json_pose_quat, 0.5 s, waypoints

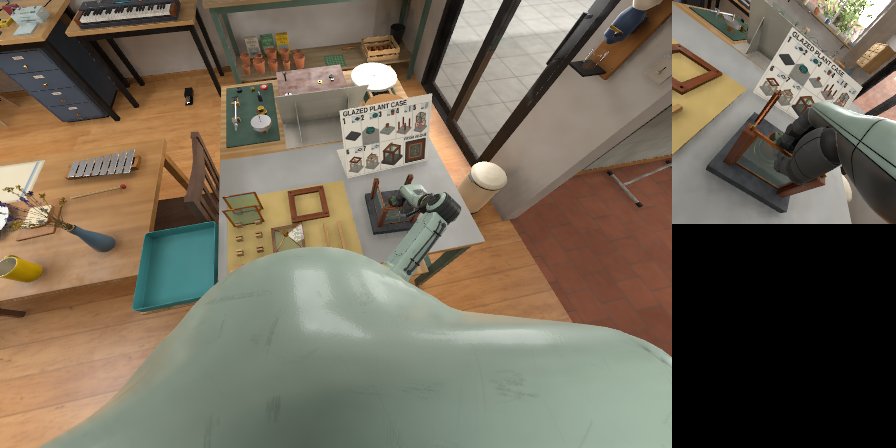R 499 -372 143, 6 1 -100, 99 -9 6, 0, tips 19 47 148, 30 63 150, 8 63 149, -13 52 67. Camera 93 -15 934, 45 -11 -89, -23 -97 0
{"arm": {"position": [0.499, -0.372, 0.143], "rotation": [0.016, 0.739, 0.673, 0.026], "gripper": 0.000, "thumb": [0.019, 0.047, 0.148], "index": [0.030, 0.063, 0.150], "middle": [0.008, 0.063, 0.149], "ring": [-0.013, 0.052, 0.067]}}

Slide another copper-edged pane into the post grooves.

{"arm": {"position": [0.498, -0.372, 0.137], "rotation": [0.018, 0.739, 0.673, 0.025], "thumb": [0.019, 0.045, 0.148], "index": [0.030, 0.064, 0.150], "middle": [0.008, 0.064, 0.149]}}
